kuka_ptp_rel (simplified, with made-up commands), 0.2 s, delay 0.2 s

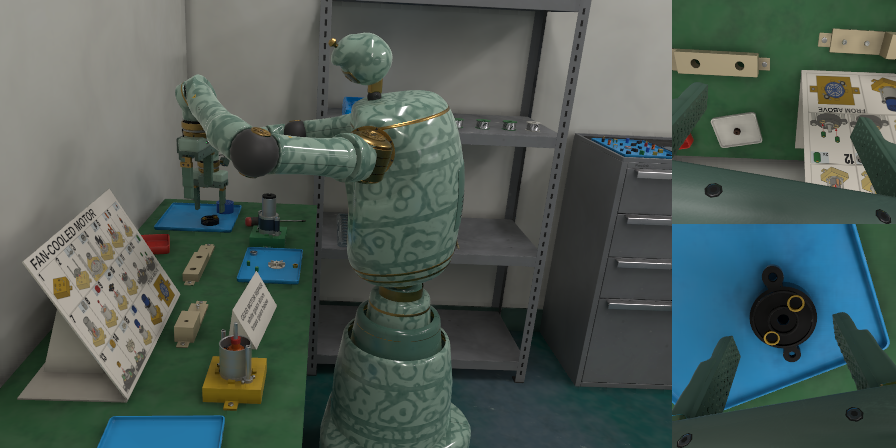R joints 87 22 -78 61 -140 107 97, 633 -175 58, 0 -1 -100, -100 5 0, 72. L joints 117 58 -86 108 148 -129 98, 480 287 269, 0 0 -100, 0 100 0, 110. Torso joints 233. Base. Camera -43 1578 672, 14 -93 -33, -98 -17 5

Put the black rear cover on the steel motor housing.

R: PTP_REL {A1 -1.57, A2 -0.71, A3 0.16, A4 -1.54, A5 -0.17, A6 -2.00, A7 0.19}
